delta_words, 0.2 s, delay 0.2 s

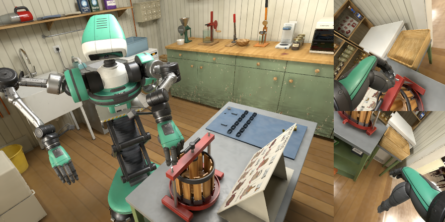R -518 672 666, 0 100 0, 66 0 -75, 96, tips 15 -12 123, 21 105 125, 4 106 125, -12 107 122, -28 104 102. L -43 506 527, 1 100 1, -32 -1 95, 17, tips 14 -29 124, 23 -62 125, 6 -60 124, -10 -43 56, -22 -42 51. Base. Camera 808, -5 50 86, 99 10 0

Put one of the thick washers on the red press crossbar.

R right 1 up 1 away 1 tipaway 0t500500500i500501500m500500500r500500500l500500500 L right 5 down 8 tipnear 1 close 15t501490497i499509497m500501500r499500500l500500500 B500500500
